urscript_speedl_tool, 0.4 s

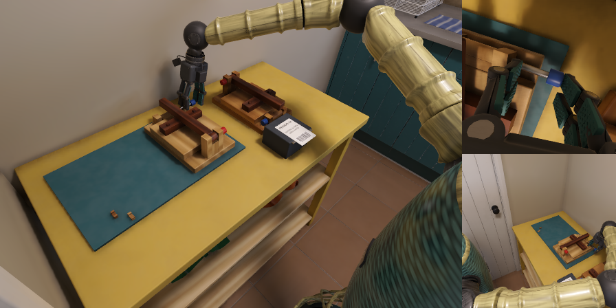R -119 604 864, -12 98 -13, 69 18 70, 56. Base. Camera 670, 3 71 70, 100 -4 0

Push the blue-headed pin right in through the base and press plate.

speedl(in_tool([0.000, -0.007, -0.001, 0.05, 0.00, 0.02]), a=5)
rq_move(135)
set_base([0.000, 0.000, 0.000])
